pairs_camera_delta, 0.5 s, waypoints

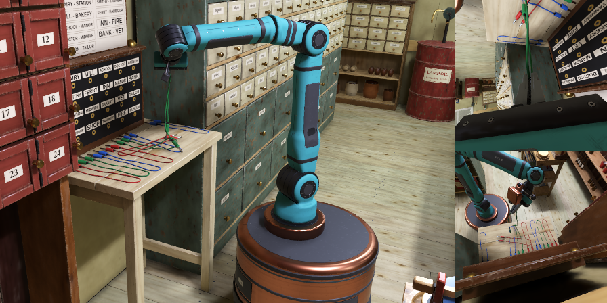R -206 -278 1725, -13 32 94, -99 2 -14, 3. Camera 678, 4 -93 -36

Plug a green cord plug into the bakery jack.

position x=+12 y=-79 z=-9 rotation rx=+0.1 ry=+0.1 rz=+0.0 grip=-3
